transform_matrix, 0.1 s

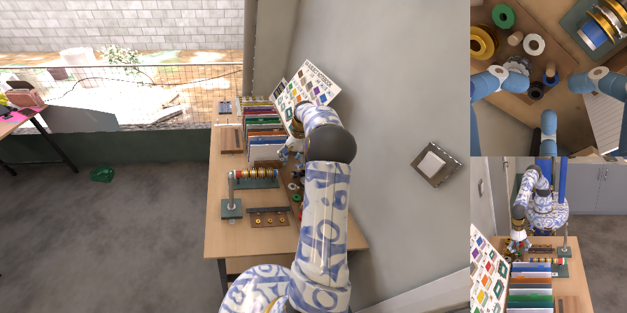R 608 -143 146, -3 -4 -100, 97 23 -4, 43, tips 0 -30 133, 26 15 132, -26 15 132. Base. Camera 23 147 735, 73 -4 -68, -5 -100 0
matrix: -0.235 0.972 -0.033 0.608 0.972 0.233 -0.039 -0.143 -0.031 -0.041 -0.999 0.146; gripper: 0.043; thumb: 0.000 -0.030 0.133; index: 0.026 0.015 0.132; middle: -0.026 0.015 0.132
base: 0.000 0.000 0.000

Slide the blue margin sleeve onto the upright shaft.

matrix: -0.123 0.992 -0.028 0.630 0.992 0.122 -0.036 -0.171 -0.033 -0.033 -0.999 0.116; gripper: 0.044; index: 0.026 0.015 0.133; middle: -0.026 0.015 0.133
